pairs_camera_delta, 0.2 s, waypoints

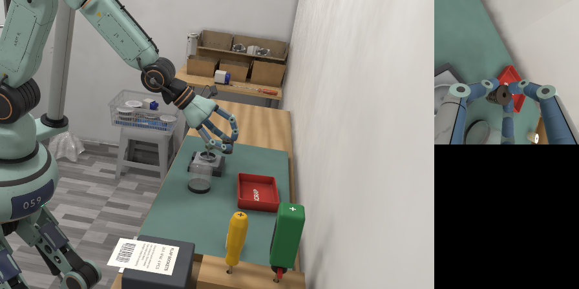R 35 -11 1127, 72 65 22, 25 4 -97, 21, tips 0 -22 146, 10 5 142, -18 14 146. Base. Camera 606, 12 -89 -43

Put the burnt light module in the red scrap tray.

position x=+34 y=+30 z=-24 rotation rx=-0.4 ry=+1.6 rz=+2.3 grip=-15 thumb thumb_x=+0 thumb_y=+7 thumb_z=-3 index index_x=+1 index_y=+0 index_z=+0 middle middle_x=+5 middle_y=-11 middle_z=-4 | base forward=+0 left=+0 turn_left=+0.0
